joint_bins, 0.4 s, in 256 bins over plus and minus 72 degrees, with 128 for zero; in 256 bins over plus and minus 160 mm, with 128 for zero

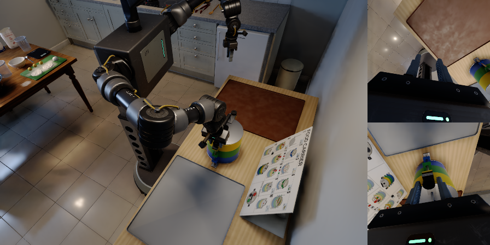R joints 100 34 -114 107 -59 5 78, 510 -193 206, 2 21 -98, -100 9 0, 40. L joints 123 60 -122 128 -78 11 3, 404 395 291, 0 0 -100, 49 -87 0, 40. Torso joints 881. Base. Camera 655 -761 1013, -31 59 -75, 91 40 -7

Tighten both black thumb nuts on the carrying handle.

132 125 128 128 123 130 131 92 126 124 129 128 130 128 137 92 128 128 128 128
